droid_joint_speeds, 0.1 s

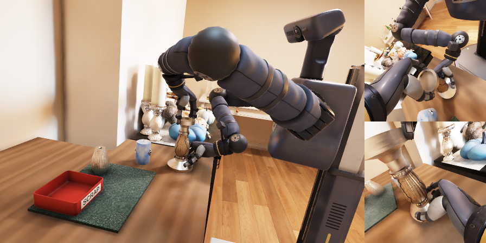R joints 83 -5 -119 116 -164 103 11, 428 124 28, 53 64 -56, 77 -63 1, 41, tips 18 9 125, 17 85 126, 6 44 66, -10 42 59, -21 40 54. L joints 123 49 -116 107 142 -62 -60, 432 129 193, -1 0 -100, 22 97 0, 65, tips 15 -7 124, 24 -87 125, 6 -86 125, -10 -42 56, -22 -42 51. Torso joints 598. Camera 154 874 397, 35 -90 -26, -91 -39 11

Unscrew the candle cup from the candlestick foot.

[0.00, 0.00, 0.00, -0.01, 0.00, 0.00, 0.00, 0.73, 0.005, 0.011, 0.000, 0.000, 0.000, 0.000, 0.000, -0.006, -0.013, 0.001, -0.001, -0.013, -0.005, 0.009, -0.012, 0.28, 0.23, -0.20, 0.45, -0.62, 0.61, 1.36, 0.47, -0.010, 0.066, 0.000, 0.005, -0.035, 0.000, 0.000, -0.035, 0.005, 0.000, 0.000, 0.000, 0.000, 0.000, 0.000, 0.002]
